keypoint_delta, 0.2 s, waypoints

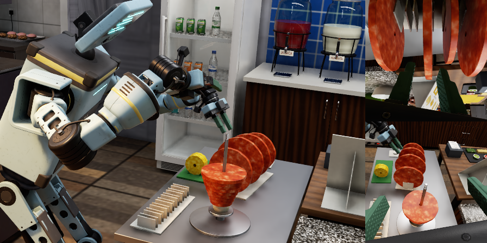R 73 355 1425, 50 43 75, 86 -36 -36, 110. L 215 629 1915, 51 78 -36, 69 -11 71, 32. Base. Camera 869, 2 30 95, 100 -5 0

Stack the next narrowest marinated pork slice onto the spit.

R500500500 L524506517482519526495510515
